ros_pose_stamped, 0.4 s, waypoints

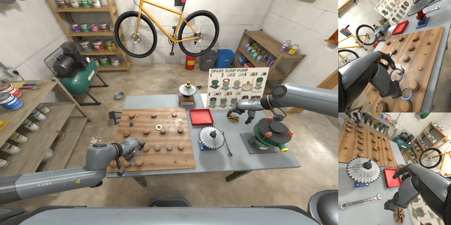R 503 -357 208, 0 -1 -100, 61 80 -1, 50, tips 16 1 124, 28 91 125, 6 44 75, -13 40 66. L 362 170 99, 3 -1 -100, -84 55 -3, 21, tips 17 -21 108, 26 -71 109, 6 -45 64, -14 -43 56. Base. Head 0 50. Camera 126 0 707, 64 0 -77, 0 -100 0
right_pose: {position: {x: 0.5033, y: -0.3571, z: 0.2080}, orientation: {x: 0.320, y: 0.947, z: -0.005, w: 0.000}}
right_gripper: {position: 0.0499}
right_thumb: {thumb_x: 0.0164, thumb_y: 0.0012, thumb_z: 0.1239}
right_index: {index_x: 0.0276, index_y: 0.0912, index_z: 0.1251}
right_middle: {middle_x: 0.0056, middle_y: 0.0440, middle_z: 0.0747}
right_ring: {ring_x: -0.0131, ring_y: 0.0403, ring_z: 0.0664}
left_pose: {position: {x: 0.3615, y: 0.1698, z: 0.0993}, orientation: {x: -0.475, y: 0.880, z: -0.013, w: 0.009}}
left_gripper: {position: 0.0209}
left_thumb: {thumb_x: 0.0172, thumb_y: -0.0205, thumb_z: 0.1078}
left_index: {index_x: 0.0262, index_y: -0.0710, index_z: 0.1090}
left_middle: {middle_x: 0.0056, middle_y: -0.0449, middle_z: 0.0638}
left_ring: {ring_x: -0.0135, ring_y: -0.0427, ring_z: 0.0564}
base: {forward: 0.0000, left: 0.0000, turn_left: 0.000}
head: {pan: -0.001, tilt: 0.880}

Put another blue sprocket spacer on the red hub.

right_pose: {position: {x: 0.5037, y: -0.3574, z: 0.2076}, orientation: {x: 0.320, y: 0.947, z: -0.004, w: 0.000}}
right_gripper: {position: 0.0497}
right_thumb: {thumb_x: 0.0166, thumb_y: 0.0019, thumb_z: 0.1239}
right_index: {index_x: 0.0275, index_y: 0.0914, index_z: 0.1251}
right_middle: {middle_x: 0.0056, middle_y: 0.0440, middle_z: 0.0748}
right_ring: {ring_x: -0.0132, ring_y: 0.0403, ring_z: 0.0665}
left_pose: {position: {x: 0.3944, y: 0.0161, z: 0.1490}, orientation: {x: -0.441, y: 0.897, z: -0.031, w: 0.015}}
left_gripper: {position: 0.0060}
left_thumb: {thumb_x: 0.0174, thumb_y: -0.0237, thumb_z: 0.1066}
left_index: {index_x: 0.0262, index_y: -0.0660, index_z: 0.1074}
left_middle: {middle_x: 0.0056, middle_y: -0.0450, middle_z: 0.0638}
left_ring: {ring_x: -0.0134, ring_y: -0.0422, ring_z: 0.0567}
head: {pan: -0.003, tilt: 0.880}
